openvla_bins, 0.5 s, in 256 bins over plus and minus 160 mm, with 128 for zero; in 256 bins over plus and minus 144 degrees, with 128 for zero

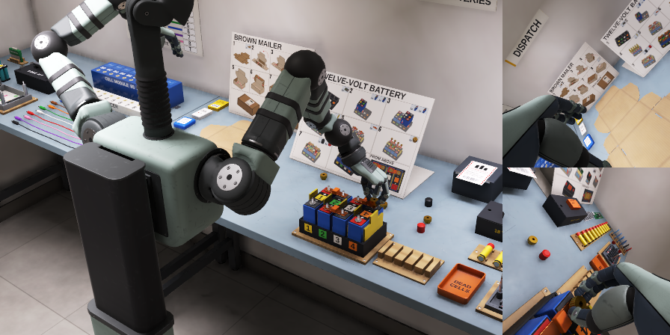R 319 80 1755, 6 86 50, 84 22 -49, 13, tips 13 27 104, 20 51 105, 6 54 105, -8 36 47. L -240 -312 1948, 6 87 50, -63 42 -66, 81, tips 13 10 103, 18 -89 104, 3 -89 105, -11 -90 102. Base. Camera 1087, -6 -87 -50

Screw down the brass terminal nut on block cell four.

129 128 127 131 174 155 0 128 130 127 128 127 127 128 129 128 128 128 128 128 128 128 128 128 128 255 128 128 128 128 128 128 128 128 128 128 128 128 128 128 128
